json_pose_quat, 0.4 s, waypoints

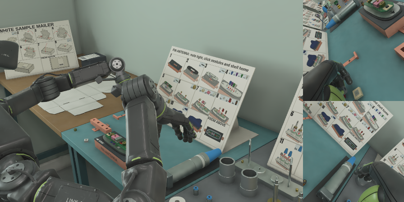R 410 -274 153, 0 1 -100, 98 18 1, 96, tips 15 -12 123, 21 106 124, 4 106 125, -13 107 122, -28 104 102. L 585 181 10, 0 0 -100, -4 100 0, 19, tips 17 -23 106, 17 -70 107, 6 -44 74, -10 -40 66, -22 -40 59. Base. Camera -93 -928 641, 53 75 -40, 80 -59 -6
{"right": {"position": [0.410, -0.274, 0.153], "rotation": [0.001, -0.641, -0.767, -0.004], "gripper": 0.096, "thumb": [0.015, -0.012, 0.123], "index": [0.021, 0.106, 0.124], "middle": [0.004, 0.106, 0.125], "ring": [-0.013, 0.107, 0.122], "little": [-0.028, 0.104, 0.102]}, "left": {"position": [0.585, 0.181, 0.010], "rotation": [0.001, 0.018, -1.000, 0.002], "gripper": 0.019, "thumb": [0.017, -0.023, 0.106], "index": [0.017, -0.070, 0.107], "middle": [0.006, -0.044, 0.074], "ring": [-0.010, -0.040, 0.066], "little": [-0.022, -0.040, 0.059]}, "base": [0.000, 0.000, 0.000]}

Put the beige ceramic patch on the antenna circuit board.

{"right": {"position": [0.410, -0.274, 0.152]}, "left": {"position": [0.585, 0.181, -0.001], "thumb": [0.016, -0.023, 0.106], "middle": [0.006, -0.044, 0.073]}}
